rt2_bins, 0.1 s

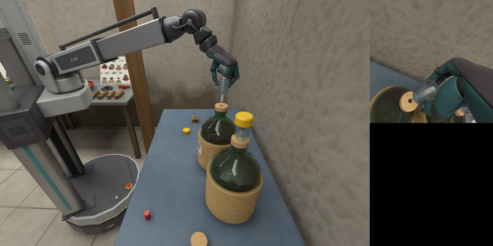R 639 -621 412, 0 0 -100, 70 -71 0, 32, tips 16 23 122, 25 71 123, 6 69 123, -8 29 64, -17 31 57. Base. Camera 240 -1096 623, 37 76 -54, 89 -45 -3

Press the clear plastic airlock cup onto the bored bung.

0 128 128 124 128 128 128 210 128 130 127 128 127 128 128 127 128 128 128 128 128 128 128 128 128 128
